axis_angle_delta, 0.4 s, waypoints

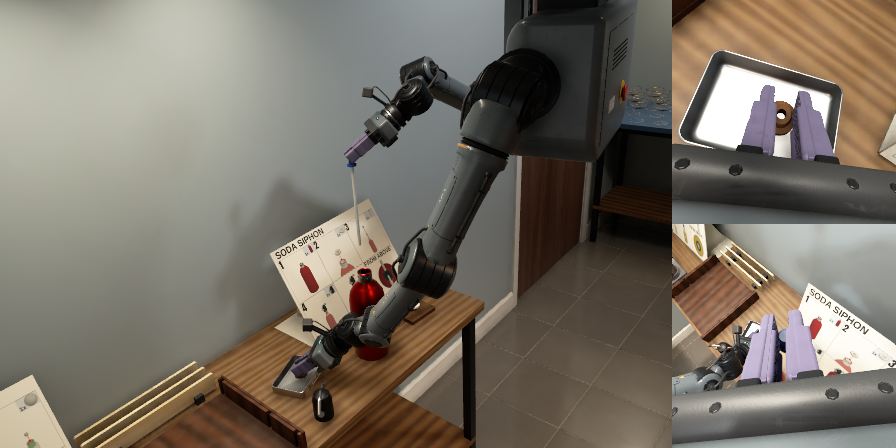R 481 91 1305, 59 56 -58, 69 -73 0, 11. L 533 347 813, 74 24 -63, 31 -95 0, 19. Base. Camera -288 1211 1768, 54 -72 -43, -82 -56 -11

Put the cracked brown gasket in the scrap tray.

right position: 0.0 0.0 0.0; gripper: 0.0
left position: 0.0 0.0 0.0; rotation: 0.38 -0.17 0.91 1.0; gripper: 5.2
base: 0.0 0.0 0.0
